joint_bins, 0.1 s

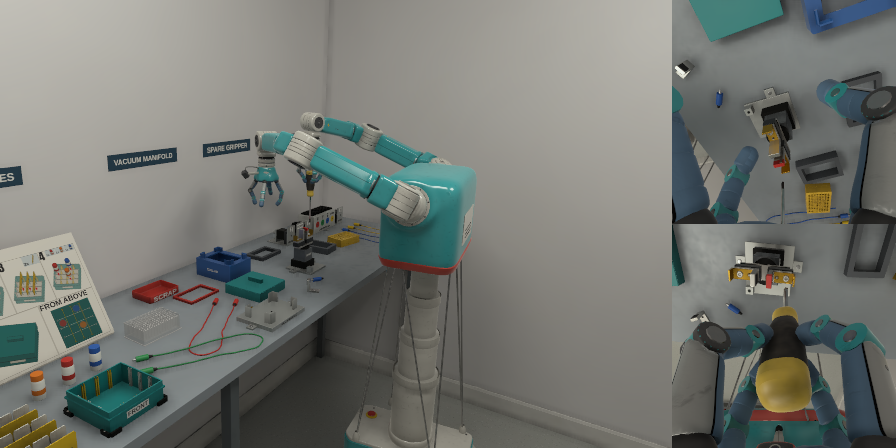R joints 109 29 -71 71 -71 100 24, 469 -26 1187, 0 2 -100, -73 -69 -1, 26, tips 0 -20 122, 20 0 122, 0 20 122, -19 0 122. L joints 112 40 -98 65 -60 86 64, 553 156 1128, 0 1 -100, 94 35 0, 64, tips 0 39 123, 96 0 109, 0 -39 123, -96 0 109. Torso joints 478. Base. Camera -329 1670 1549, 36 -89 -27, -92 -39 4

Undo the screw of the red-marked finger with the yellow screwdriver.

129 128 123 129 131 125 172 23 128 128 128 128 128 128 128 128 128 128 128 128 128 128 128 128 128 128 128 130 128 128 128 128 128 128 128 128 128 128 128 128 128 128 128 128
